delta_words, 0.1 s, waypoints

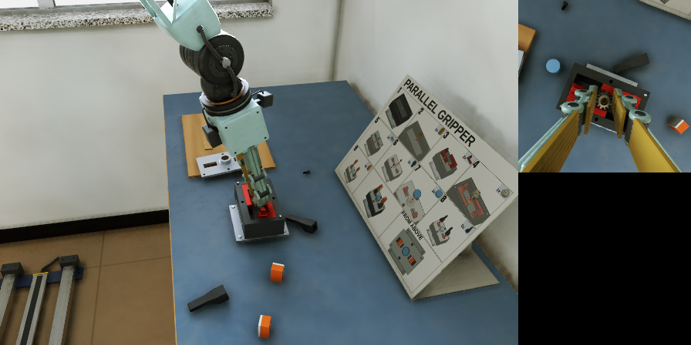R 5 618 753, 24 96 11, 42 0 -91, 27. Camera 710, 1 60 80, 100 -1 0

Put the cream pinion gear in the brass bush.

R left 2 up 8 cw 1 close 1
